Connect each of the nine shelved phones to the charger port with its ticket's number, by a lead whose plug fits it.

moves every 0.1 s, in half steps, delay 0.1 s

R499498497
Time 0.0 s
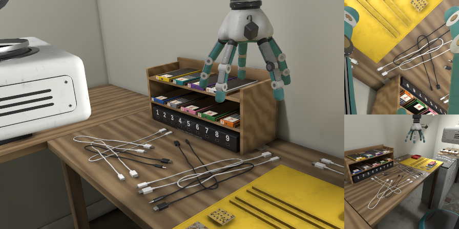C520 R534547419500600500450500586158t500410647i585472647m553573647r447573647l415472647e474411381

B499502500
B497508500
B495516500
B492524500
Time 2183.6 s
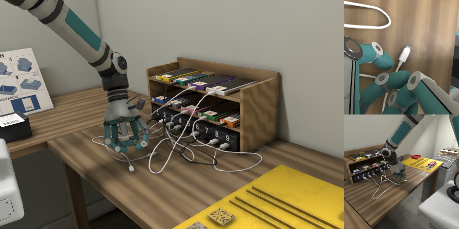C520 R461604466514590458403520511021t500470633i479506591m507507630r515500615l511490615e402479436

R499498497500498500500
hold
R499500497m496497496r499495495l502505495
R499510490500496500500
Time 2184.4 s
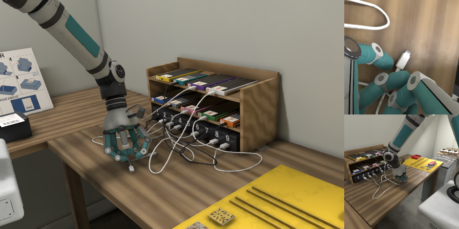C520 R461610463517590459402520503020t500470633i479506590m507508630r514500615l510489615e403480436

R501522487
R499512493r499495495
R500506496
R499502497
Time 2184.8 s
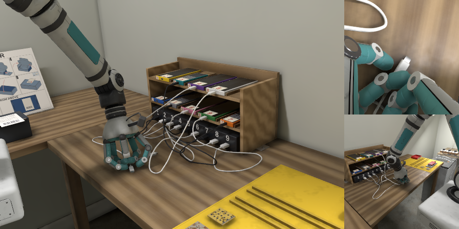C520 R461615461518590460402520500020t500470633i479506590m507508630r514500615l510489615e404481438

hold
hold
Rt500507499
Rt500503504
Rt500504503
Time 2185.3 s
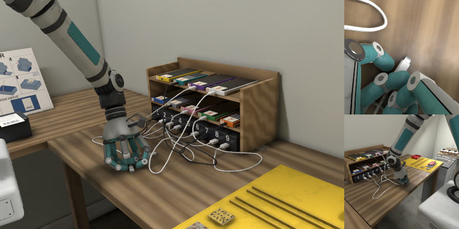C520 R461615460518590460402520500018t500473633i479506590m507508630r514500615l510489615e405481438

Rt500510496
Rt500510496
Rt500510496
Rt500509495
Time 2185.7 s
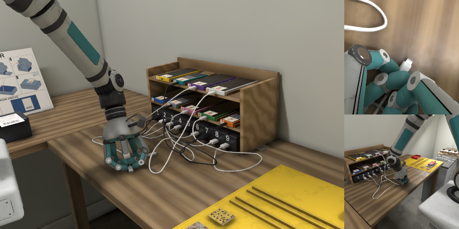C520 R461615461518590460402520500012t500483632i479506590m507508630r514500615l510489615e405481438

Rt500509495m496496496
Rt500509495m496496496
Rt500509495m496496496
Rt500509495
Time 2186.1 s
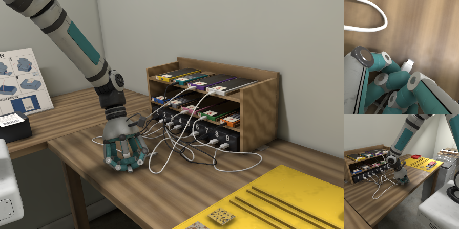C520 R461615461518590460402520500011t500485632i479507590m507509631r514500615l510489615e405481438

Rt500509495
Rt500509495
Rl502505495
Rt500509495
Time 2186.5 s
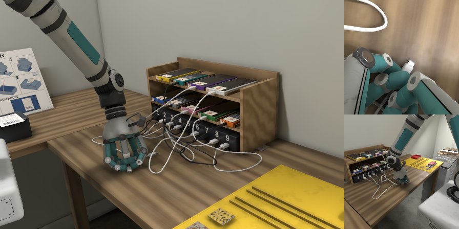C520 R461615461518590460402520500011t500487633i479507590m507511632r514500615l510490615e405481438

hold
R499502497
R499504497
hold
R499506497
hold
R499504497
R499494497t500507495
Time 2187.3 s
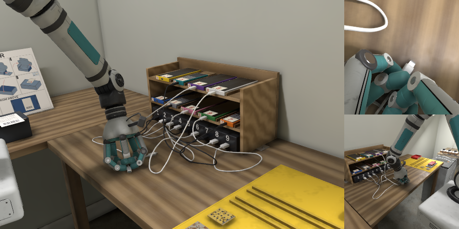C520 R461615461518590460402520500011t500487633i479507590m507512632r514500615l510490616e405481438

R499484497
R499476497t500506496
R499474497
R499482497
